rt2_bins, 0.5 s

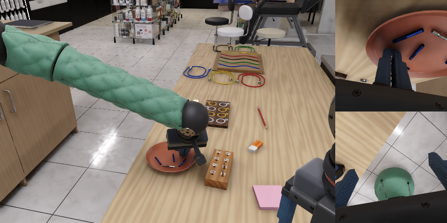R 820 -145 208, 0 0 -100, 0 -100 0, 110. L 971 337 19, 24 44 -87, -88 48 0, 4. Camera 530 -210 547, 50 72 -48, 81 -58 -2

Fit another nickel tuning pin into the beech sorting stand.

0 128 128 128 128 128 128 0 133 126 160 82 152 148 254
